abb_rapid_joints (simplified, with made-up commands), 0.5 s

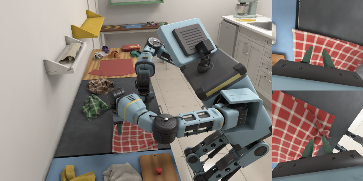R joints 152 20 -116 109 112 -69 132, 454 -64 871, 0 -1 -100, -80 -60 0, 30. L joints 122 18 -81 74 -94 98 -124, 603 96 870, 0 0 -100, 0 -100 0, 34. Torso joints 305. Base. Camera 548 1049 1600, -4 -88 -46, -100 7 -4
T_ROB_R: MoveAbsJ [152.1,20.2,-115.5,109.2,111.7,-69.1,131.8], v10, fine, tool0;
T_ROB_R: g_MoveTo 30.3;
T_ROB_L: MoveAbsJ [122.3,18.4,-80.9,74.3,-93.7,98.2,-124.3], v10, fine, tool0;
T_ROB_L: g_MoveTo 33.8;
Set_torso [305.1];
Set_base [0.0,0.0,0.0];

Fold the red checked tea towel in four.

T_ROB_R: MoveAbsJ [150.5,15.7,-112.9,107.8,110.5,-70.4,117.4], v80, fine, tool0;
T_ROB_R: g_MoveTo 34.3;
T_ROB_L: MoveAbsJ [122.6,13.4,-81.3,68.3,-94.4,97.5,-125.2], v60, fine, tool0;
Set_base [-0.1,0.0,0.0];
